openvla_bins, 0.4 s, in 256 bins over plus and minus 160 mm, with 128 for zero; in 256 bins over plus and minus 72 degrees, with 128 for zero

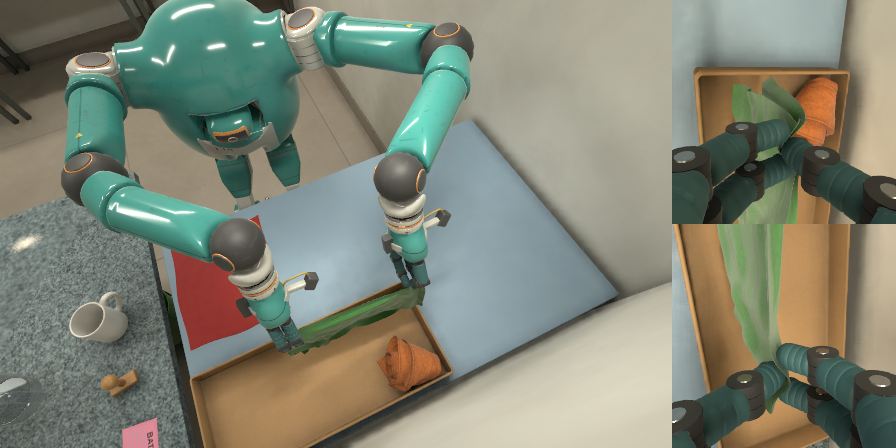R -81 200 605, 21 74 64, 35 56 -75, 0, tips 0 -8 145, 12 4 147, -12 3 146. L 143 104 640, 22 73 65, 35 56 -75, 0, tips 0 7 145, 12 -5 146, -12 -1 146. Base. Camera 833, -5 -45 -89

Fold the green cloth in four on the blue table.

129 131 137 130 127 129 0 128 128 128 128 128 128 128 128 128 128 132 137 129 127 128 0 128 128 128 128 128 128 128 128 128 128 128 128
